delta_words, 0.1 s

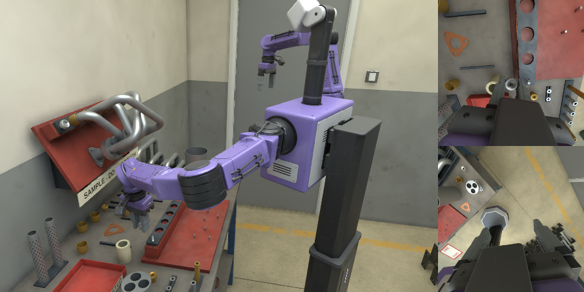R 250 256 1523, 0 100 0, 66 0 75, 94. L -246 602 809, 3 99 12, 90 2 -43, 26. Base. Camera 1523, 1 36 93, 100 -2 0

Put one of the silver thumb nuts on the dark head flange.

R right 0 L right 29 down 1 near 12 tipaway 6 tipright 4 close 26 B500500500
